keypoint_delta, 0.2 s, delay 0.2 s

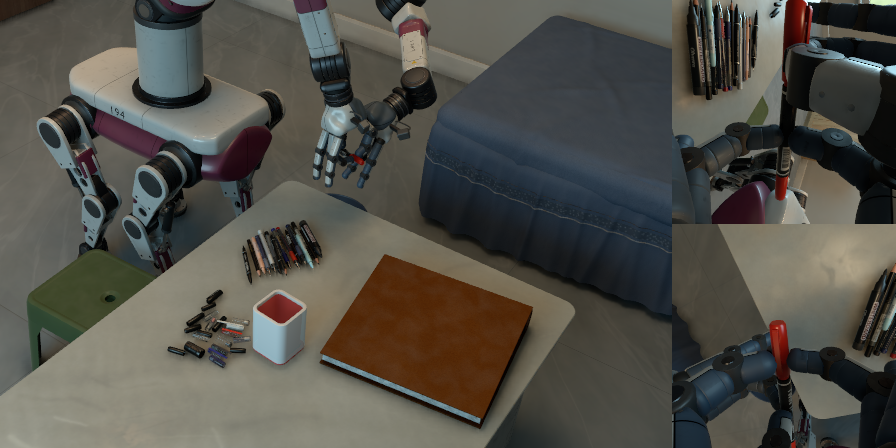R 107 1047 1586, 28 96 -3, -79 21 -57, 6, tips 0 -14 129, 23 84 142, 0 9 132, -23 85 142. L 78 1055 1629, -72 40 -56, -42 -90 -10, 3, tips 0 12 129, 23 -89 140, 0 -8 132, -23 -78 145. Camera 1240, 4 61 79, 100 -6 0

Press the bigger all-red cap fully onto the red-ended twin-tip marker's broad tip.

R500500500514497511487504491t500494500i500506496m500510499r500506496 L500500500502504500498496499t500482485i500499499m500526481
